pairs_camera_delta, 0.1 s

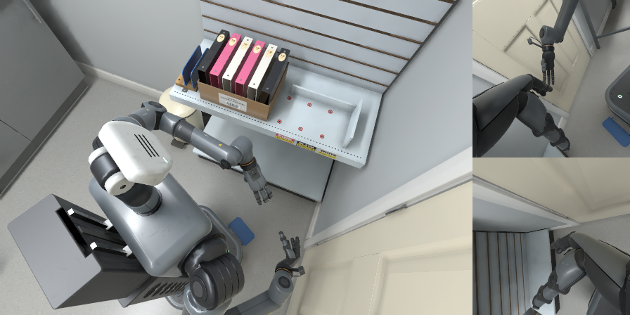R 214 328 1106, -9 -82 56, 60 41 69, 96, tips 17 -13 122, 29 106 123, 6 107 125, -18 107 121. L 74 132 1112, 9 42 90, -53 -75 40, 96, tips 17 13 122, 29 -105 124, 6 -107 124, -18 -107 121. Base. Camera 1752, 0 -41 -91

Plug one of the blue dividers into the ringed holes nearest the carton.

L: position x=-4 y=+7 z=+14 rotation rx=+0.0 ry=+3.7 rz=+8.2 thumb thumb_x=+0 thumb_y=+0 thumb_z=+0 index index_x=+0 index_y=-2 index_z=+0 middle middle_x=+0 middle_y=+0 middle_z=+0 ring ring_x=+0 ring_y=+0 ring_z=+0 | base forward=+0 left=+0 turn_left=+0.0
